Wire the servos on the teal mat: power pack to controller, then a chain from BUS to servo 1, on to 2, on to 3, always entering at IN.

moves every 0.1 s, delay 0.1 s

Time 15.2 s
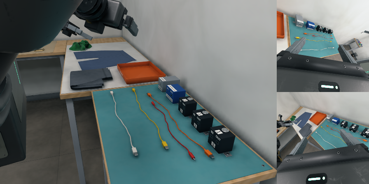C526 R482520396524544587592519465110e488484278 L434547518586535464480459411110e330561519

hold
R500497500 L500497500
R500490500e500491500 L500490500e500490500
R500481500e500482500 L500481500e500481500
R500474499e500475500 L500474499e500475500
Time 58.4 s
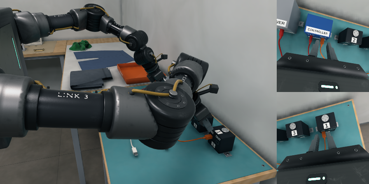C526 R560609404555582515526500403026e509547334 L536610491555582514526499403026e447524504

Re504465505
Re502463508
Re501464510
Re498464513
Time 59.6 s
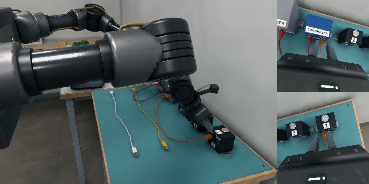C526 R560609404555582515526500403026e509524340 L536610491555582514526499403026e447524504

R494500495500507500500 L496500496
R488500492500512500500 L493499493
R483500489500517500500 L491499491500499500500
R480499487500520500500 L488499489500498500500
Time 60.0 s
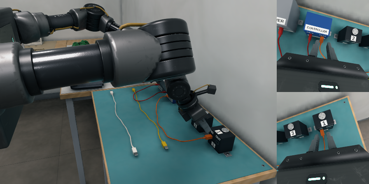C526 R557609401557582507513500401026e508524342 L533610489555582515526499404026e446524505

R479499487500522500500 L486499487
R480500486499522500500e491498522 L484499485500498501500
R479500487499522501500e488490526 L483500484
R479499486499522501500e487487527 L482500483500498500500
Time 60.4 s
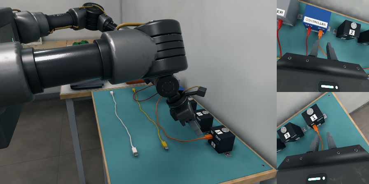C526 R549609396556582491485500401026e505523350 L528609484554582516529500404026e446522505

R478499486500522500500e486485526 L482500483500498500500
R478499486500522500500e486488525 L482499483500498500500
R478500487500521500500e485488525 L483499483500498501500
R479500486499522501503e485489522 L482500483500498501503
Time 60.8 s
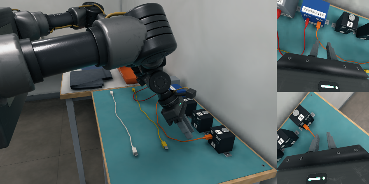C526 R540609391551582476457501410026e500518359 L521609478554582517531500405026e446522505

R478499487499522501500e485489521 L482499483
R478499487500522500500e486491519 L482500484500498500500
R477499487500522500500e488493516 L482499483500498500500
R478500487500521500500e491497512 L482500483501498500500
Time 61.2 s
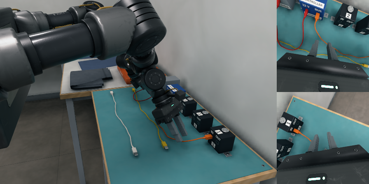C526 R532609387543582463433501425029e495514366 L514609471553582519534500406029e447521504

R477500487500521501500e492496510 L483499483501498501500
R477500487500521501500e494498508 L484500484500498501500
R477499488500521501500e495499507 L485499486
R477500488500522500500e496499505 L486500487500498500500
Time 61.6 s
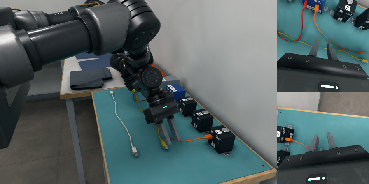C526 R523609382530583453415500447029e493513369 L507609465552583520536500407029e450519500

R477500488500522500500e495494504 L487500488
R477500488500521500500e497496503 L489500489
R477499488500521501500e499495500 L490500490500499501500
R478500489500520501500e501497498 L492500492
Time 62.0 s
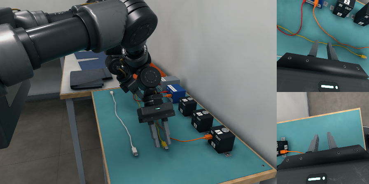C526 R514609378516583446404500472029e492512370 L503609461552583521537500407029e453519497

R481500490500518501500 L493500494
R485500493500514500500 L494500495
R489499495500510500500e502499497 L496500496500499500500
R493500497500506500500e500497499
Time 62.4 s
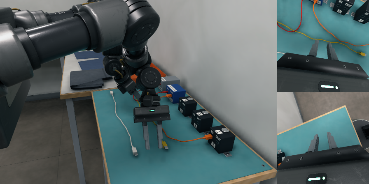C526 R508609375505583444400500492029e493511368 L500609459552583521538500408029e454518495

L499500499
hold
L499500500
hold
B501500501
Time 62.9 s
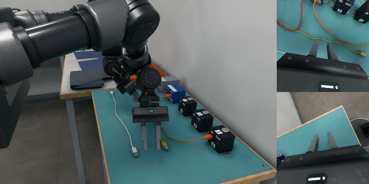C526 R508609375503583444400500494029e493511368 L500609459551583522539500408029e455518495

B508500511
B521501529
R501500502 L501501502 B533501548
B539502557
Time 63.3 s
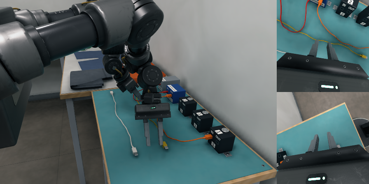C526 R513608385507583445401501487029e500511378 L500608468550583525545501410029e453518501

B538502555
B530502545
B516501525
hold
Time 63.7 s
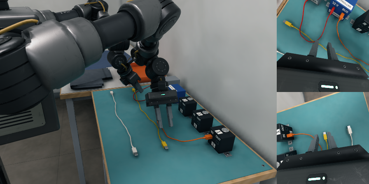C526 R523609407514583446403500475029e509511397 L500610488546583531555500417029e448518514

R498499495 L499497495
hold
hold
hold
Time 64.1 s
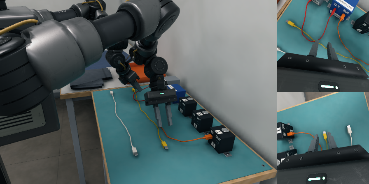C526 R522609405514583446403500475029e510511397 L500609487546583531555500417029e448518513

hold
hold
hold
hold
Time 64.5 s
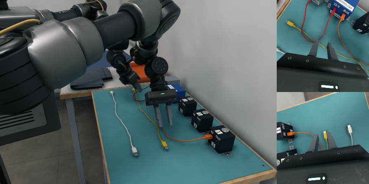C526 R522609405514583446403500475029e510511396 L500609487546583531555500417029e448518513

hold
hold
R499509499
R499519498
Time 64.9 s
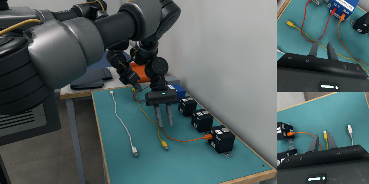C526 R522610405514583446403500476029e510511396 L500609487546583531555500417029e448518513

R499531497
R500536498
R500536498
R500531498
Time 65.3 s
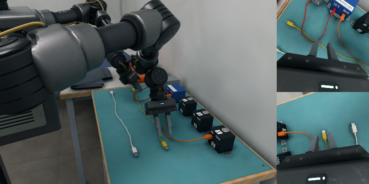C526 R522622404514583446403500476029e510522398 L500609487546583531555500417029e448518513

R499522498
R499514499
R500507501
hold
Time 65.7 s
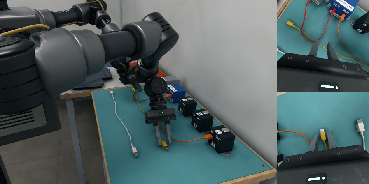C526 R522629404514583446403500476029e510527399 L500609487546583531555500417029e448518513

hold
R500500499500500500471
hold
hold
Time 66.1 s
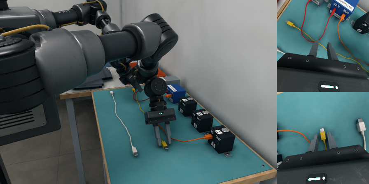C526 R522629404514583446403500475015e510527399 L500609487546583531555500417029e448518513

hold
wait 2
R501494497500497500500
R503489493500494500500 L500500500500499500500
R504483488500489500500 L500501498500496500500
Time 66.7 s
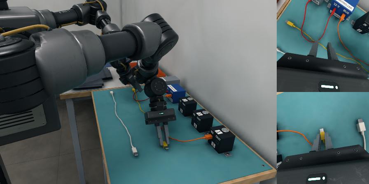C526 R522628404515583446404500473014e511525398 L500609487546583531555500417029e449518513

R505482483500487500500e508475490 L501502496500491500500
R506485478500485500500e509474488 L502503494500486500500e525494474
R506490475500485500500 L502504493500482500500e532488463
R505494472500484500500 L502505493501480500500e533487459
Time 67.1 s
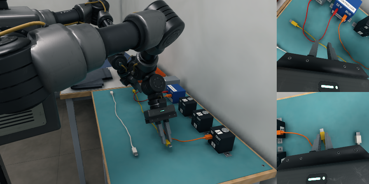C526 R524622397524583450410500457014e514516393 L500610486542583536565500424029e456516505

R504495472500484501500 L502504492501480500500e530489459
R504496472499484500500 L502505492500480500500e526490460
R503497473499484500500 L502505492500479500500e523491461
R503497474500484500500 L501505492500479500500e520493463
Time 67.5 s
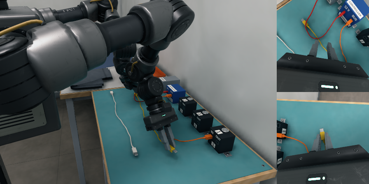C526 R526620386534583456421500439014e518511388 L501612483531583546583500444029e466512489

R504497473500484500500 L501504492500480500500e518494463
R505497473500485500500 L501504492500480500500
R504497472500484500500 L502505491500480500500
R503496473500484500500e513501482 L501506491500480501500e511508476
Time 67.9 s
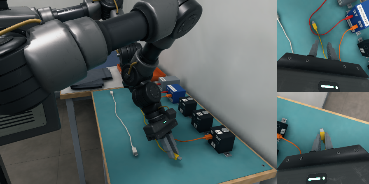C526 R527619376543583464435500424014e521509382 L501614480518583553595500469029e472512478

R502497474499484500500e516507478 L501505491500480500500e512503473
R502497475499485500500 L501505491500480500500e509504476
R503498476500487500500 L501505490500481500500
R503497480500488500500 L501505492500483500500
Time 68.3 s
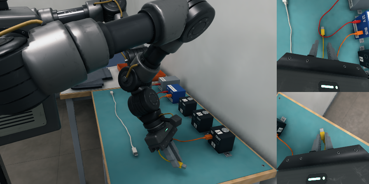C526 R528618366549583473452500412014e527511375 L502616476503583556600500495029e475515469

R502498484500491500500 L500504494500485500500
R501498489500493500500 L501502496500489500500
R501499492500495500500 L500502496500493500500
L500501497500497500500
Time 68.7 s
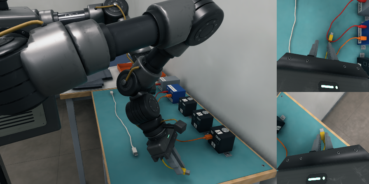C526 R529617361552583479463500407014e529511371 L502617474493583555599500513029e477518466

R500500498
hold
hold
hold
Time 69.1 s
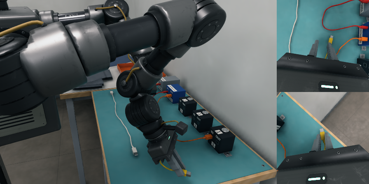C526 R529617360552583480464500407014e529512371 L502618473492583555599500514029e477518465

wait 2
L501500502
L507503507500501500500
L513507512500503500500
L518512517500505500500
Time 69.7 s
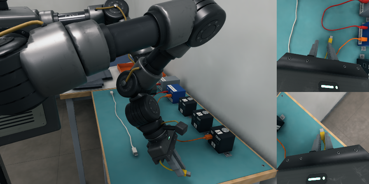C526 R529617360552583480464500407014e529512371 L503618475492583555599500514029e477520466

L519516518500505500500
L514519513500504500500
L507519506
L502517501
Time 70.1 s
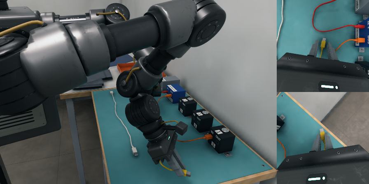C526 R529617360552583480464500407014e529512371 L510624480495583555600501508029e477526465

L500512500
L500507500
hold
hold
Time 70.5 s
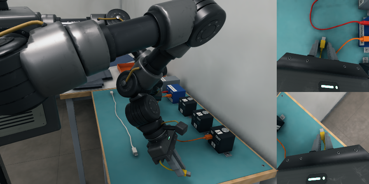C526 R529617360552583480464500407014e529512371 L510629480495583556600500508029e477529465

L499500500500500500471
hold
hold
hold
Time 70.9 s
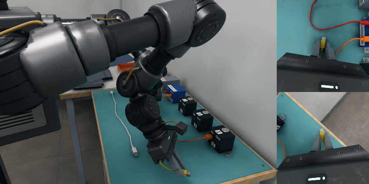C526 R529617360552583480464500407014e529512371 L510629480495583556600500508014e477528465

hold
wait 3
R502498503500498500500 L502491499500504500500
R504495507500496500500 L505481497500509500500
R508492511500494499500 L508472496500515500500e497467503
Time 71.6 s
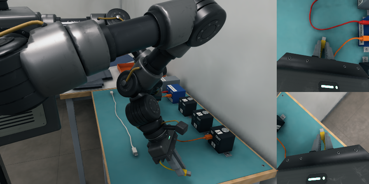C526 R529617361552583481467500406014e529511370 L511626480498583556600500503014e477525466

R510491514500492499500 L509470494500518500500e496467504
R512490517500490500500 L510472494500520500500e495472507
R513490520500489500500 L512477492500520500500e493480513
R515490521501489500500 L512481493500521500500
